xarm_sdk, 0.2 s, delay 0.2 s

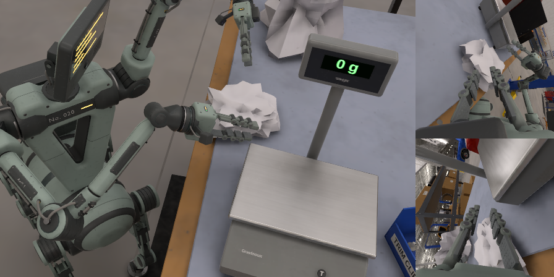R 503 319 1110, 39 86 -34, -8 -33 -94, 26. L 268 506 1116, 75 -43 -50, 23 -55 81, 26. Camera 1055 -274 1920, -52 44 -73, 58 81 7
right.set_servo_cartesian([502.7, 319.2, 1110.1, -109.6, -3.2, -23.0])
right.set_gripper_position(190)
left.set_servo_cartesian([268.2, 505.9, 1115.7, 121.9, -18.2, 49.3])
left.set_gripper_position(193)

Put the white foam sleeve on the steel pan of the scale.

right.set_servo_cartesian([501.4, 319.4, 1102.5, -109.8, -1.0, -24.0])
left.set_servo_cartesian([254.0, 510.7, 1105.3, 112.8, -5.7, 58.3])
left.set_gripper_position(189)
